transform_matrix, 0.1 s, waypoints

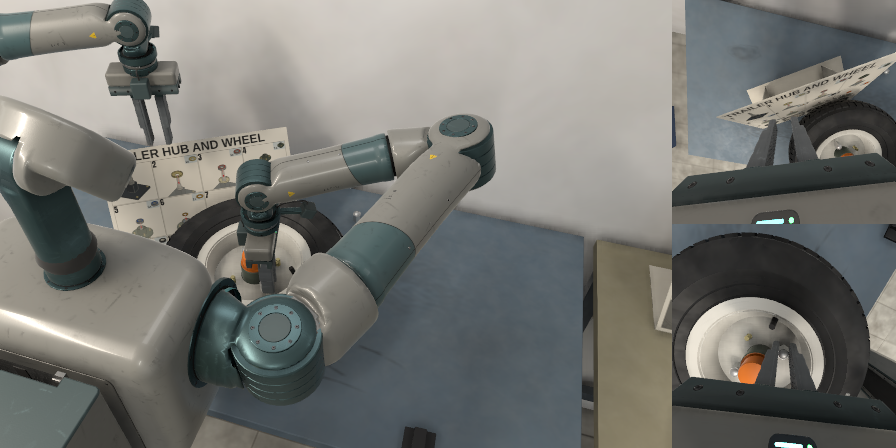R 385 -80 159, 0 0 -100, -97 -24 0, 18. L 560 220 323, 0 0 -100, 34 -94 0, 27. Base. Camera -279 -412 1086, 67 20 -72, 29 -96 1
right matrix: 0.242 -0.970 -0.001 0.385 -0.970 -0.242 -0.002 -0.080 0.002 0.002 -1.000 0.159; gripper: 0.018
left matrix: 0.939 0.343 0.002 0.560 0.343 -0.939 0.003 0.220 0.002 -0.002 -1.000 0.323; gripper: 0.027
base: 0.000 0.000 0.000

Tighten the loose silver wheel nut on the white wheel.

right matrix: -0.353 -0.936 -0.004 0.380 -0.936 0.353 -0.002 -0.080 0.003 0.003 -1.000 0.159; gripper: 0.000
left matrix: 0.938 0.346 0.001 0.560 0.346 -0.938 0.003 0.221 0.002 -0.003 -1.000 0.322
base: 0.000 0.001 -0.001
